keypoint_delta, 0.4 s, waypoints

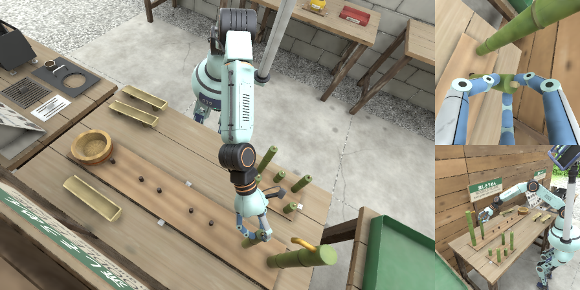R 195 634 100, 37 68 -63, -57 -37 -73, 26, tips 0 -22 145, 18 10 145, -18 10 145. Base. Camera 891, 9 84 53, 99 -11 0

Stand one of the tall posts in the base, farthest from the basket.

R511515498492495488509505510t500510496i489493495m511491494 B500500500
